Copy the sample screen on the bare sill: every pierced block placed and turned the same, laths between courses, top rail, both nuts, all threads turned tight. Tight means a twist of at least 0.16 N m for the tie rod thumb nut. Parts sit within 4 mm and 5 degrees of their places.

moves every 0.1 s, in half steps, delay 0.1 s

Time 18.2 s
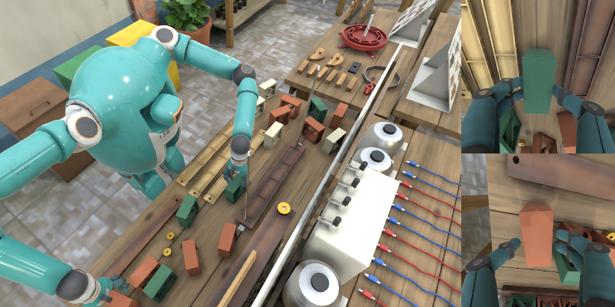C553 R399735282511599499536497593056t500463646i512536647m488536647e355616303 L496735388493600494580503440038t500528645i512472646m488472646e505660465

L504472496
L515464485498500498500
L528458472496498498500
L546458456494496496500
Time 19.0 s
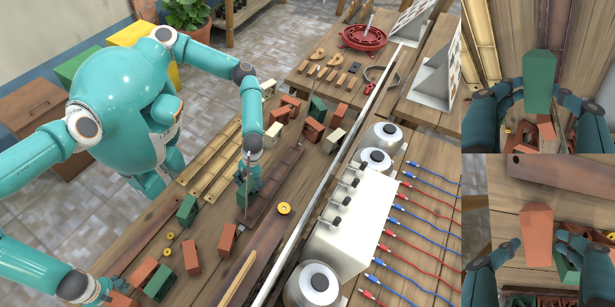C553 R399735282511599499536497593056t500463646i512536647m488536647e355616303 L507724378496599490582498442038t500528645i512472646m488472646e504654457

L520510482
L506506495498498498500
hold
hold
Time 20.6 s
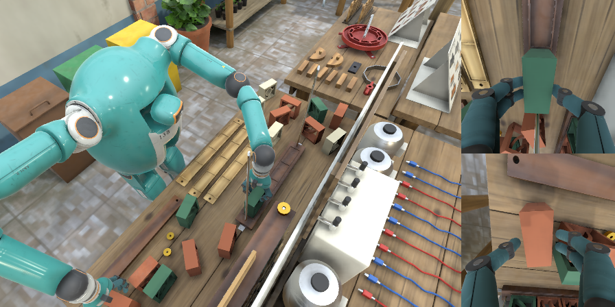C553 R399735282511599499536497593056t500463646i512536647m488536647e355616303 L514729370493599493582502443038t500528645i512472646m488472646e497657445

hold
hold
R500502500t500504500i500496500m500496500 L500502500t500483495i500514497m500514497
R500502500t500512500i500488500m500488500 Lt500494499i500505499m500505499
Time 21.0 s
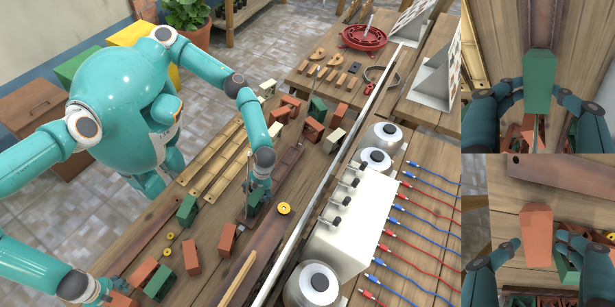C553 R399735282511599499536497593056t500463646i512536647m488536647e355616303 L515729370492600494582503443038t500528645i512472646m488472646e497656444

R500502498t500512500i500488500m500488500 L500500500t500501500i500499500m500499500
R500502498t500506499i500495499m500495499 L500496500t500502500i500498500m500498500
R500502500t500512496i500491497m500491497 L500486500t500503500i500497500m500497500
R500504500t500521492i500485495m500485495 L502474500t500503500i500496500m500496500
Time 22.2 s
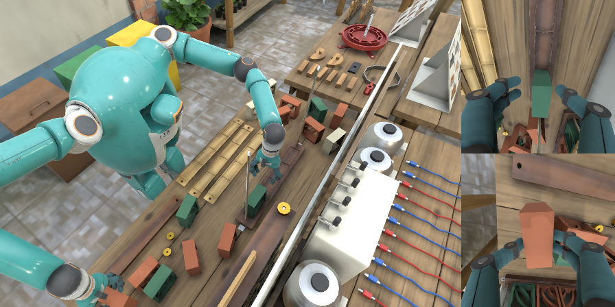C553 R400721282511599499536497593038t500472645i512527646m488527646e350608308 L524718388493600494582502443055t500537645i512465646m488465646e507650464

R548418524 L544490620
R559426533500496500500 L540500622502502502500
R577432545500494500500 L538506624502506502500
R592436556500492500500 L536510623500510500500
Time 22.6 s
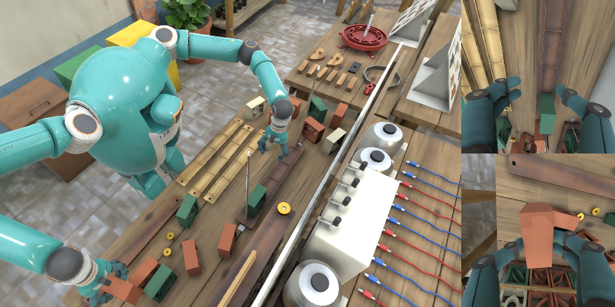C553 R410703288511599499534497594038t500472645i512527646m488527646e346603312 L533715413492600494582503442055t500537645i512465646m488465646e510647487

R601446569500490500500 L534516623500512500500
R602456577500486500500 L532518623502516500500
R601464583500484500500 L532520623502520500500
R597470588500482500500 L530520623500522500500
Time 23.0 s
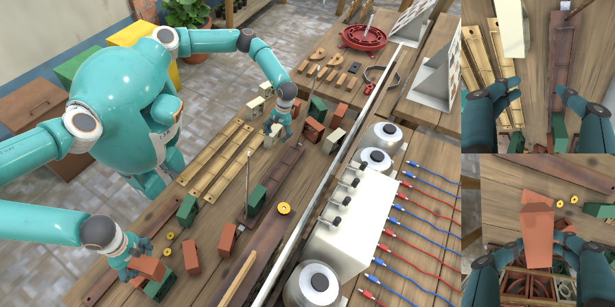C553 R430691302511599500527497596038t500472645i512527646m488527646e354609306 L541718440492600495576502435055t500537645i512465646m488465646e507646507

R592474594500478500500e594554456 L530520623500524500500
R588476598498476498500e607550467 L532518623502528500500
R586476602498474498500e620544478 L532518619502528500500
R584478603498474500500e629540489 L529520613500528500500
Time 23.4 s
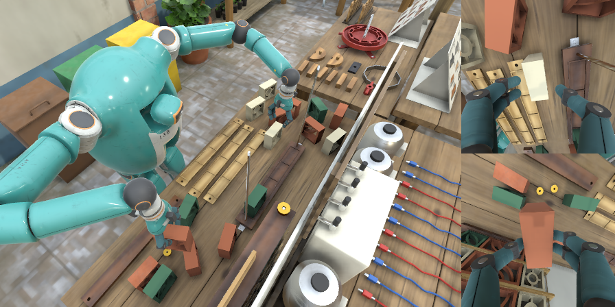C553 R450686322511599500511498599038t500472645i512527646m488527646e374620297 L548722466491600496563503422055t500537645i512465646m488465646e502645521

R583478607500472500500e636532503 L526516601500526500500
R581482607500470498500e637526518 L519516582502522500500
R579482607498468498500e636520532 L512514553502514498500
R579480605498466498500e633512545 L506512527500508500500
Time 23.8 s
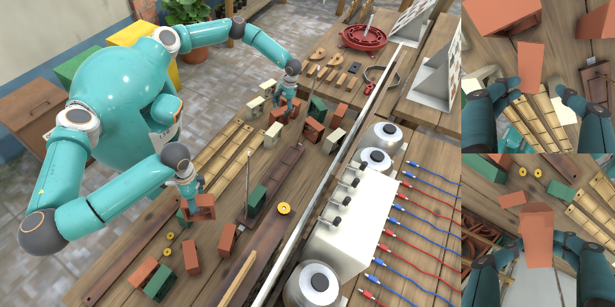C553 R468681345511599502491499600038t500472645i512527646m488527646e403627297 L553726488491600498548503412055t500537645i512465646m488465646e498645528

R581476605498464498500e624504559 L503504510
R584478603498464498500e617500568
R584474597498464498500
R587474592500462498500 L500502500
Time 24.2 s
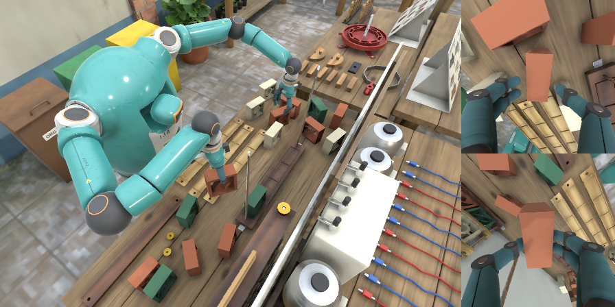C553 R485677367511599502465502594038t500472645i512527646m488527646e430629310 L554727491491600498544503410055t500537645i512465646m488465646e497646529

R593470584500460496500
R600474575498458496500
R603494561498460496500
R600518547500462496500
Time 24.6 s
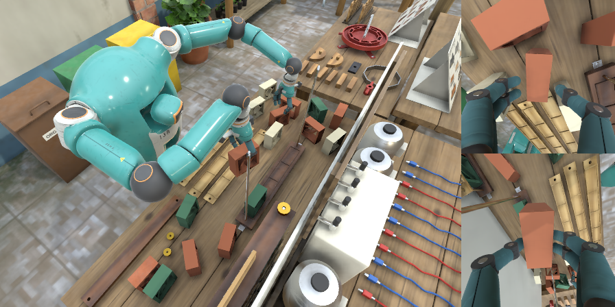C553 R505672386511599505439503579038t500472645i512527646m488527646e449627328 L554728491491600499544503410055t500537645i512465646m488465646e498646529

R584558529500468496500
R565588516500476496500
R542596506500484498500
R526586500500492498500
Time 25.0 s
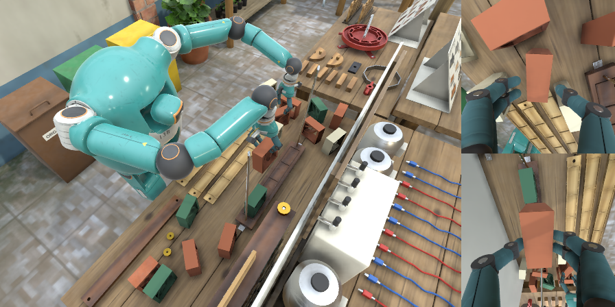C553 R523683394511599507422504563038t500472645i512527646m488527646e458633344 L554728491491600499544503410055t500537645i512465646m488465646e498646529

R514572497500496496500
R508562499
R506552499500498498500
R504550500
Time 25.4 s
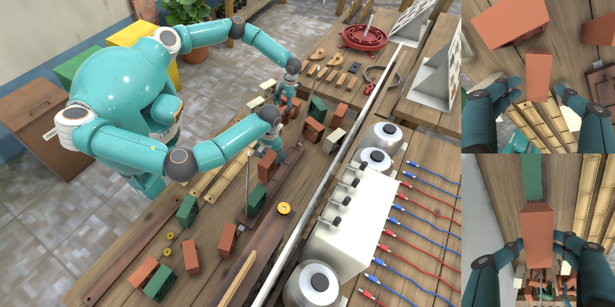C553 R527698394511599508419505559038t500472645i512527646m488527646e459642347 L554728491491600498544503410055t500537645i512465646m488465646e498646529

R504546498
R502546500
R500546500500498500500
R500546500
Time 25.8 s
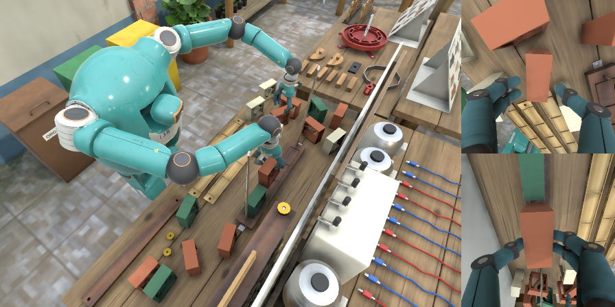C553 R529709394512599508419505559038t500472645i512527646m488527646e459647348 L554728491491600498544503410055t500537645i512465646m488465646e498646529

R502544500
R502542500
R500542500
R498536500
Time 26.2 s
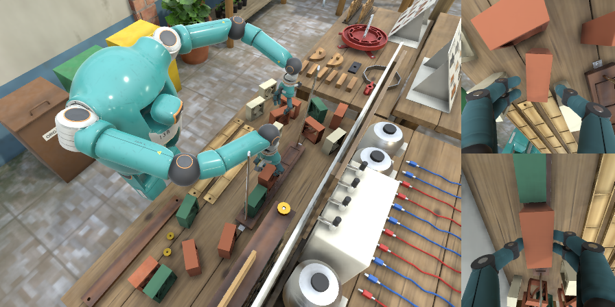C553 R529720394511599508419505558038t500472645i512527646m488527646e459653351 L554728491491600498544503410055t500537645i512465646m488465646e498646529

R498520500
R500504500
hold
hold
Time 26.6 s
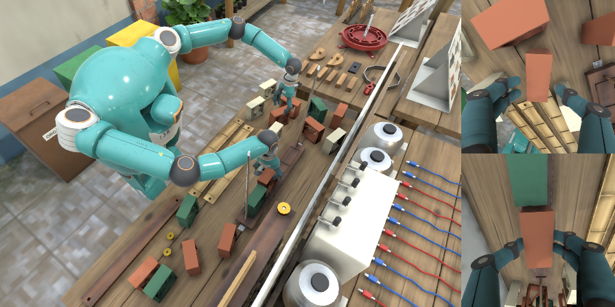C553 R529726394512599508419505558038t500472645i512527646m488527646e459655351 L554728491491600498544503410055t500537645i512465646m488465646e498646529

R500502498 L500510500
R502508496502500498500 L500520500
R502510498 L500526502
R500506498 L500526500
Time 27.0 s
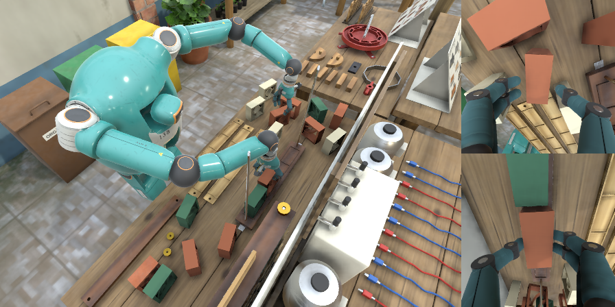C553 R529727394512599508419505558038t500472645i512527646m488527646e459656351 L554730491491600498544503410055t500537645i512465646m488465646e498647528

R494502499 L498522500
R492500497 L498516500
R498502498500500504500 L500506500
R504506498501498508500
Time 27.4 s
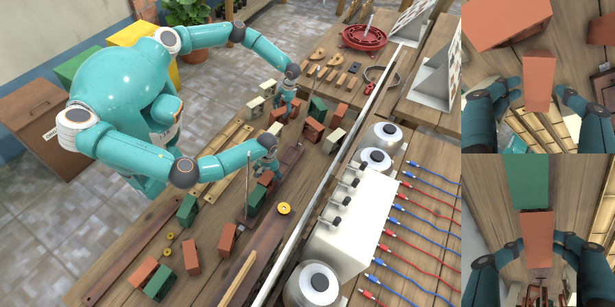C553 R529728393512599509419505558038t500472645i512527646m488527646e458657350 L554734492491600499545503411055t500537645i512465646m488465646e498649527

R512506501503498512500
R512506499501500512500 L500500500
R508502501501500506500
R502500500
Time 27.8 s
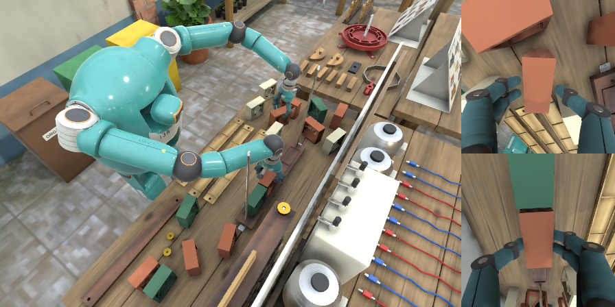C553 R530730393505599510418498557038t500472645i512527646m488527646e460657358 L554735492491600499544503410055t500537645i512465646m488465646e498649527

hold
hold
R500502498t500517495i500487497m500487497 Lt500496500i500504500m500504500
R500500498t500506499i500495499m500495499 L500502500t500488500i500512500m500512500
Rt500499500i500501500m500501500 Lt500491500i500508500m500508500
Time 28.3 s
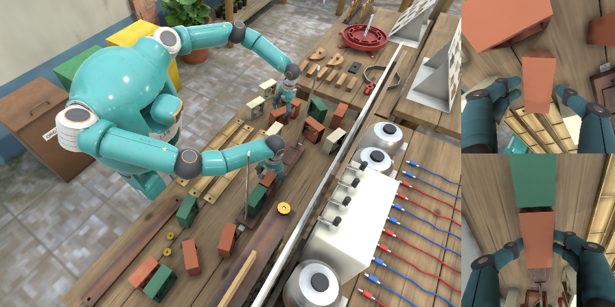C553 R531730393504599511418497557038t500472645i512528646m488527646e460657359 L554735492491600499545503410054t500536645i512465646m488465646e498649527

R500496498t500498500i500502500m500502500 L500504500t500494499m500504499
R500484500t500497500i500503500m500503500 Lt500488497i500509498m500509498
R498472500t500497500i500503500m500503500 Lt500479493i500516496m500516496
R490470501500498500500t500497500 L500498500t500479493i500517495m500517496
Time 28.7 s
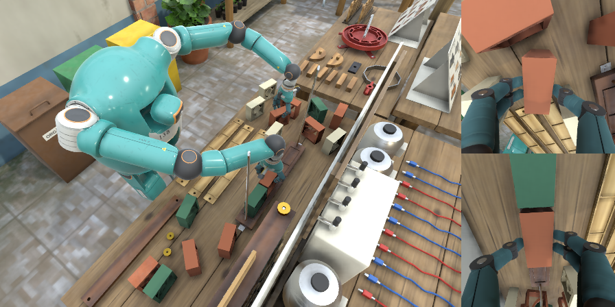C553 R530728393504599510418497557043t500469645i512530646m488530646e460657358 L554735492491600499545503411040t500529645i512471647m488471646e498650527

R480474500500494500500i500502500m500502500 L500492500t500478493i500519495m500518496
R468472497500492502500t500498500 L500476500498504500500m500518495
R454466494500492502500m500501500 L502454498498512498500t500478492
R431456490500488500500i500501500m500501500 L499432492500534498500i500518495
